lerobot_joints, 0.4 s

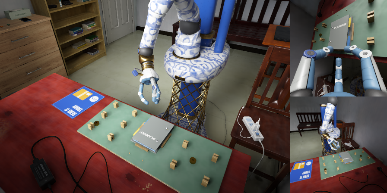R joints -5 44 -32 140 117 73 1, 471 8 854, 63 51 -58, -32 -51 -80, 34, tips 0 -25 147, 22 13 147, -22 12 147. Torso joints 521. Base. Camera 1037 323 1377, -67 -42 -61, -52 86 -2
{"j1.pos": -5.3, "j2.pos": 44.3, "j3.pos": -32.2, "j4.pos": 140.4, "j5.pos": 116.5, "j6.pos": 73.4, "j7.pos": 0.8, "grip.pos": 24, "thumb_x.pos": 0.0, "thumb_y.pos": -24.6, "thumb_z.pos": 146.6, "index_x.pos": 21.6, "index_y.pos": 12.8, "index_z.pos": 147.0, "middle_x.pos": -21.5, "middle_y.pos": 12.4, "middle_z.pos": 146.6, "t1.pos": 521.3, "forward.pos": 0.0, "left.pos": 0.0, "turn_left.pos": 0.0}

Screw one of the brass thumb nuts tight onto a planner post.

{"j1.pos": -6.8, "j2.pos": 41.8, "j3.pos": -33.5, "j4.pos": 140.3, "j5.pos": 114.2, "j6.pos": 70.0, "j7.pos": 3.3, "grip.pos": 24, "thumb_x.pos": 0.0, "thumb_y.pos": -24.3, "thumb_z.pos": 145.8, "index_x.pos": 21.4, "index_y.pos": 12.6, "index_z.pos": 147.0, "middle_x.pos": -21.4, "middle_y.pos": 12.9, "middle_z.pos": 146.7, "t1.pos": 521.2, "forward.pos": -0.1, "left.pos": 0.0, "turn_left.pos": 0.0}
